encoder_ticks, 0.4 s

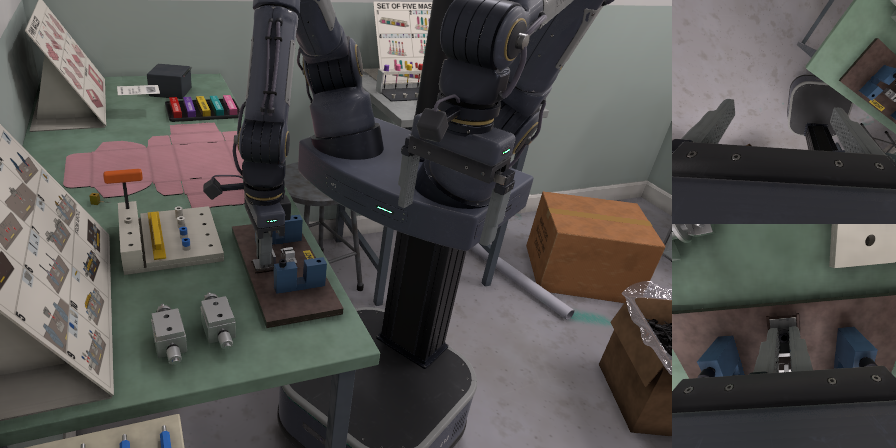R joints -33 53 -13 104 -15 32 66, 422 -28 41, 0 0 -100, -49 -87 0, 11. L joints 4 12 -1 93 -21 74 0, 433 318 287, 0 0 -100, 0 -100 0, 110. Torso joints 538. Base. Camera 995 594 633, -67 -53 -52, -66 75 7
1674,2655,1903,3234,1882,2415,2804,11,2097,2187,2038,3105,1814,2890,2053,110,538,0,0,2048

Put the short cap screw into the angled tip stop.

1675,2657,1902,3234,1882,2413,2804,22,2097,2187,2038,3105,1814,2890,2053,110,538,0,0,2048
